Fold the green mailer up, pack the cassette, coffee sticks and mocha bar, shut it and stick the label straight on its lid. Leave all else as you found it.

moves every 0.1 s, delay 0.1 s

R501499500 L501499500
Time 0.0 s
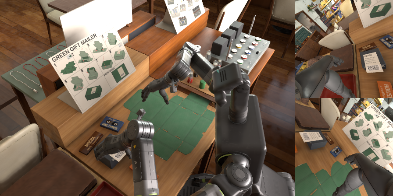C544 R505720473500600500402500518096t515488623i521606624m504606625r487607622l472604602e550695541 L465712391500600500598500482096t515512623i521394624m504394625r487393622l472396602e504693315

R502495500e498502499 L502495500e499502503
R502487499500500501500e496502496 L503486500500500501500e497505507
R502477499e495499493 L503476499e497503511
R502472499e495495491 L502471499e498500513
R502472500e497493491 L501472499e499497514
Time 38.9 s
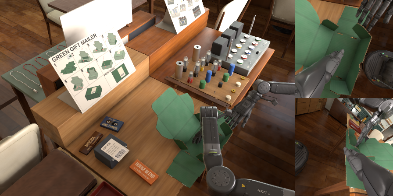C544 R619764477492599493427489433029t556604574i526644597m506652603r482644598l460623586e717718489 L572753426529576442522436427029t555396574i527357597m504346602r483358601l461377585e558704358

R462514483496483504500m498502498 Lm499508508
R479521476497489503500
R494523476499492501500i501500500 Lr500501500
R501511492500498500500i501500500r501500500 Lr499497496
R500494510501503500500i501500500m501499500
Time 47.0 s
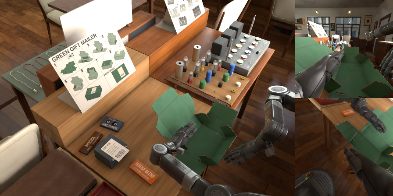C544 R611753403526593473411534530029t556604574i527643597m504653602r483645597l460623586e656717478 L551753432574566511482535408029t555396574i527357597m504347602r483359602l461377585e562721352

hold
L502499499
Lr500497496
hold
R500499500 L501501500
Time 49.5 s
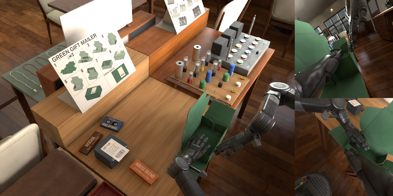C544 R600749411526593473411534531029t556604574i527643597m504654602r483646597l460623586e655712479 L558768424534589530460542419028t553396574i527357597m504347602r483358601l461377585e564734324

Rm500499500 Lt502501501
Ll499500500
Lt501501501
R507499504500499500500m500501500
R521500513500496500500
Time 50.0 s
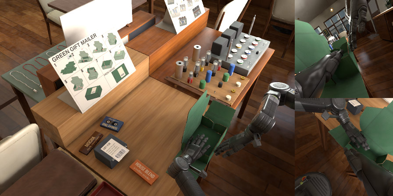C544 R600749411526593473411534531029t556604574i527643597m504653602r483645598l460623586e655712479 L558768424535589530460543419029t554396574i527357597m504347602r483358601l460377585e564734324

R537501530502490500500 Lt502501500
R548502552506480500500
R552502569509471499500e581480534
R552502577510467499500 Ll500501501
R548506578509468503500 Lt501500501
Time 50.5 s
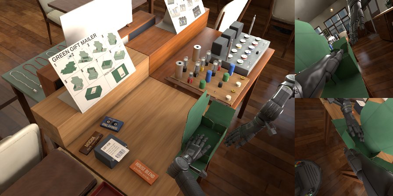C544 R619750433532594489406533507030t556604574i527643597m504654602r483645598l460623586e678709491 L558768424535589530460543419029t555396574i527357597m504347602r483358601l460377585e564734324

R541515576505473511500
R533524572500478517500 Lt501501501
R526528566497483520500 Lt502501500
R520527559495486521500 Lt502501500
R506525555495487520500
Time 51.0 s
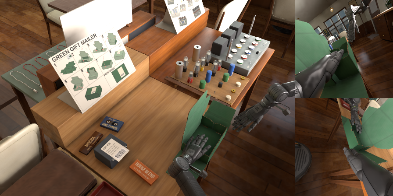C544 R635759468511599501405511470030t556604574i527643597m504654602r483645598l460623586e724701492 L559768424535589529460542419029t555396575i527357597m504347602r483358601l460378586e564734324

R489522555495485519500 Ll500499500
R469518554495483516500
R452513551495482513500
R443507544496485509500 Ll500501501
R445499536499492503500
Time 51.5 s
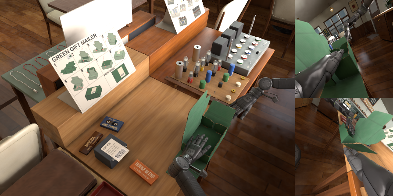C544 R623769493486598490417483448030t556604574i527643597m504654602r483645598l460623586e723706491 L559768424535589529460542419029t556396574i527357597m504347602r483358601l460377585e564734324

R457487518504501496500 Ll500501501
R472471492508508489500 L501508497l500500499
R482460469510513482500 Ll500499499
R485456460513515476500
R487461461513518473500i500500501
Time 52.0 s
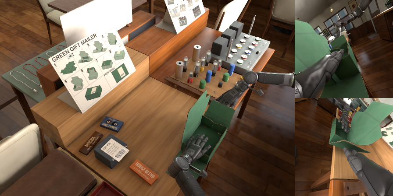C544 R607759493500600498412499453029t556604574i526643597m504654602r483645598l460623586e704707494 L559768424534589529460542419029t556396574i527357597m504347602r483358601l460377585e564734324

R490469464510524473500
R496477465506531477500i501501499 Ll500501501
R499484465503537481500e468483498
R500489465501539486500t499501500e473488497
R498493466499540490500e478491497 Lt501500500l499500499
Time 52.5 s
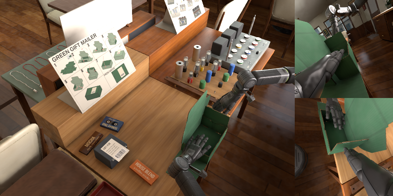C544 R606746476539592500408539498030t556603575i527643597m504654602r483645598l460623586e687696495 L558768424535589529460542419029t556396574i527357597m504347602r483358601l460377585e564734324

R497499468499537495500 Lt500500499l499499498
R496505471500533500500t501500499 Lt500501500l499500499
R497516476503525507500t502500499 Lt500501500
R500531484508515515500 Lt500500501
R503534490509506516500t505499499 Lt503501501l500500501
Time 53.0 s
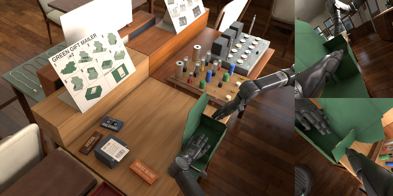C544 R605749463533593482419538546028t552605574i527643597m504654602r483645598l460623586e680695494 L558768424535589529460542419029t553396574i527357597m504347602r483358601l460377584e564734324

R504524494506501510500 Lt501500501
R503511497t503498502 Lt501501500l501500501
Rt503497503
Rt504497503 Lt500501500r500501500l500499499
Rt502497503 Lt498500501r500497496
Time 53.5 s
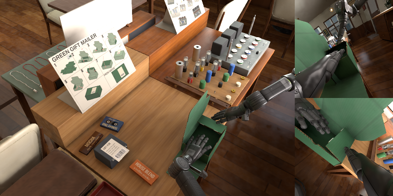C544 R604756462519598488417522551028t555606572i527643597m504654602r483645598l460623586e685700495 L559768424534589530459542419030t558397574i527357597m504347602r483358601l460377585e564734324

Rt503497504
Rt503496504 Lt500500501l500501501
Rt503496504
L501502500500499498500
Rt502497504 L501492503501497497500t502501500
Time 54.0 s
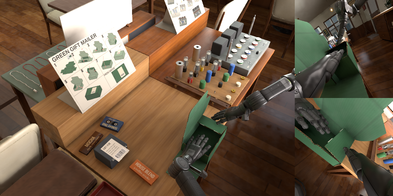C544 R605756462518598488417522551030t557604574i527643597m504654602r483645598l460623586e685700495 L559768424534589530459542419029t554396575i527357597m504347602r483358601l460377585e564734324

Rt501497504 L502478504497495503500t502501500l500501500e492487493
Rt500498503 L503462503488493513500
Rt500498502 L505453504480492522500
Rt499498502 L509453508475492525500t500499500
Rt500498502 L513462517475493522500l500500501
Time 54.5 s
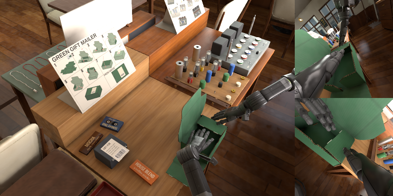C544 R604756461518598488417522551031t557603575i527643597m504654602r483645598l460623586e685700495 L559755426515598516462521410030t556397575i527357597m504347602r483358601l460378585e559724322

R502504500 L518473529477495516500
Rt499499502 L516493528483496508500t501500500
Rt499500502 L509514515493498503500t500500499
L501532502502499499500t500500499
L500540498509500497500t497499500m500501501r500501500l500500499
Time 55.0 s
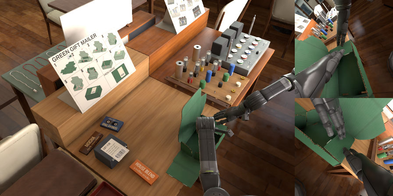C544 R605756462519597488417522550032t558602575i527643597m504654602r483645598l460623586e685700494 L564751434496599489468488406030t558397574i527357597m504347601r483358601l460378586e555710342

R501498500498498495500 L503542502511500496500t494498501m500501502r499497496
R500491505496494491500t499501500 L507539507512500496500t498499501m500501502e509527488
R499485509493490487500t498502498 L512534510510498496500t501500500
R498483510492488485500t499502498 L515529510508494497500m499504505
R497486507493490488500 L516521510505494498500t499500500r500497496l500500501
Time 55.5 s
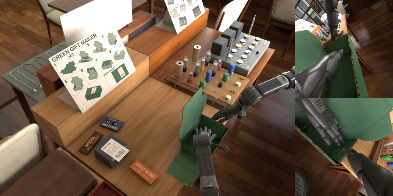C544 R605753464533593484417536541030t556603575i527643597m504654602r483645598l460623586e683698494 L567768438503600506469507405030t555396574i527357597m504344599r482358601l460378585e559723335

R497492502 L514511509t499500500
R498497497499498498500t501500500i501501499 L510504509501499500500t501500500m501502503
R498498495 L509501509m502502502
R497499494t499500500 L508501509t501500500m503501501
R497499494t497501500i505502498 L508500508m504503503l500500499
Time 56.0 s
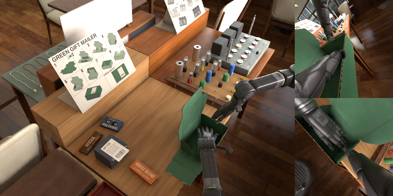C544 R604750465542589482418546535030t557603574i521643598m504654602r483645598l460623586e678696494 L571772443503599512475512404028t556396574i527357597m502349605r483358601l460378586e561728336

R497499494 L507500506m505500500
Rt496501500i508502498 Lt501501500i500499499m505499499
Rt501500500i509502498 L503499502m503499498
Ri510502498 Lt499500500i502498498m503498497
Ri511502497 Lt499500500i502498497m503497496l500500501
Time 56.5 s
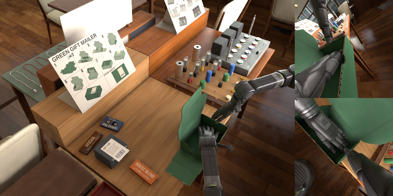C544 R604750464542589482419546536029t554604575i519643597m504654602r483645598l460623586e677696493 L573772444504599511475512404027t556397574i525358599m504351606r483358601l460378585e562728338

Ri512501498 Li503497497m502496496
R499500497500499501500i513501498 L501500504499503501500i503497497m502496496
R499502498500501502500i514502497 L501500507499505501500i503497497m502496495
R501508498503499508500i514502497e512502503 L501498507499505501500i504498497m502495494
R503514497507496516500i514501498 L503496505i504497496l500500499
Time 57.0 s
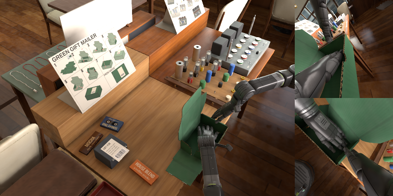C544 R604751465540589481420545539029t556604574i523643597m504654602r483645598l460623586e678696493 L572772445504599511473512405028t555396574i525357598m504350605r483358601l460378586e562728340

R505519496509494520500i515501498 L504496503i504497495
R505521496509494520500i515500498 Li504497496
R503522495508495519500i515500498 L504498502m502494493
R502522493507495518500i515500498 L504500502i504498497m502493493
R501522492507496517500i514499499 L504501502m502493493l500500501
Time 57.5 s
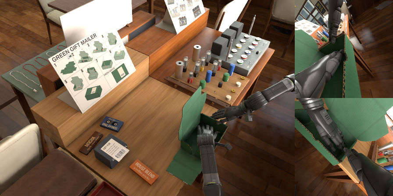C544 R605760466511599496410512542030t556604574i526644595m504654602r483645598l460623586e691701495 L572772446503599510472511405028t555396574i526356597m504350605r483358601l460378585e562728341

R501521492506495515500i515499499 L504501502i504498497m502493492
R501517492504495510500 Lm502492490
R502511492501495502500i516499499 L504500503i502499498m502492490
R501500492497496489500t498498505 Li502499499m502492490
R500489493492496479500t497498506 L504499504i501499499m503492490l500500499
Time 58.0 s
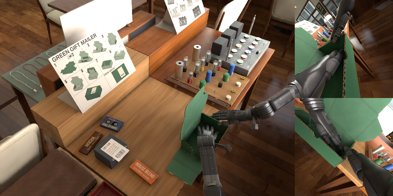C544 R604764466492600502410492543028t558605570i525643597m504654602r483645598l460623586e699708494 L572773445503599512472512405030t555396574i529355595m504348603r483358601l460378586e562728340

R498481493490496474500t497498506e465474503 Lm503492489
R497476493489496473500t497498505i516499500 Li500501501
R494473493488496473500t498499502i517498500
R493472493488496475500t501500499i517497501 L504495502i499501501
R494480493492495483500t501501498i517498500 Li499501501m505491488l500500501
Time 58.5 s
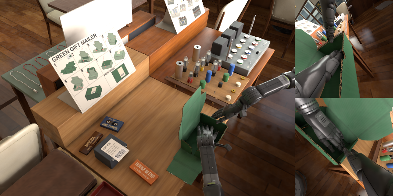C544 R605755466531594484416534543031t554603577i526645595m504654602r483645598l460623586e685698495 L572773446503599510472511405029t555396574i529356596m503348604r483358601l460378585e562728341

R496490492t501501498i517497501 L504496502i498501501
Lm505491487
Ri518498499
Ri518498500 Lm505491487
R499503493500494504500i518497501 L504497503l500500499
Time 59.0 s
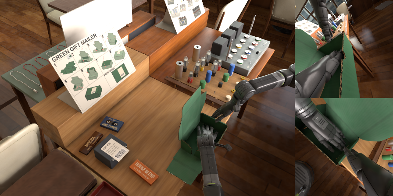C544 R604751466541589481421545541030t556604575i526644596m504654602r483645598l460623586e678695494 L572773446503599511472511405029t555396574i527357597m503347603r483358601l460378586e562728340

R501511493504493511500i518497500 L504495503m505491486
R504518493507492518500i518496502 L504494503
R505521493508492521500i518498499 Lm505492487
R504522493508492520500i518499497 L505495503m505491486
R503522492507493518500 L504498503m505491485l500500501
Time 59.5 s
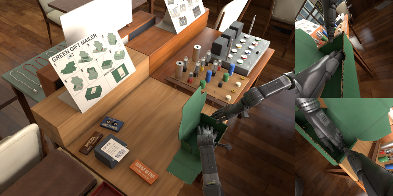C544 R605757466520598491412521543029t556604575i527642599m504654602r483645598l460623586e687699495 L572772445503599510472510405029t555396574i527357597m504348604r483358601l460378585e562728341

R501522492507494517500i517500496 L504499503m505491485
R501522491507494516500i517501495e519516498 L504499503m505491484
R501519491505494513500t498500501i517502494 L504497503
Ri517503492 L504493503
R501511491t497499503i517503491 L503489503m504492487l500500499
